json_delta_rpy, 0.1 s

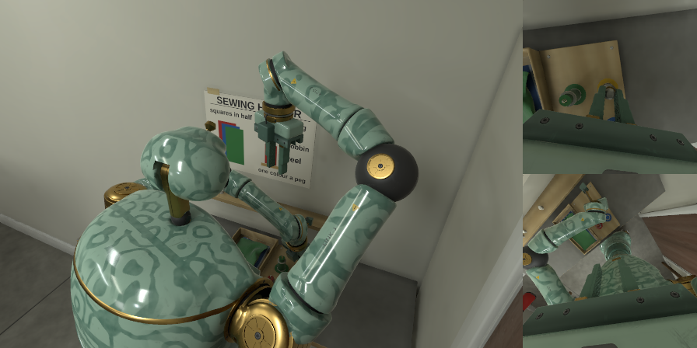R 316 -19 1354, 0 0 -100, -13 -99 0, 30. L 494 -5 886, 34 -2 -94, -7 -100 0, 17. Base. Camera -196 -446 1749, 62 58 -53, 68 -73 1

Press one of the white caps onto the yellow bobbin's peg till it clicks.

{"left": {"grip": 0.29}}
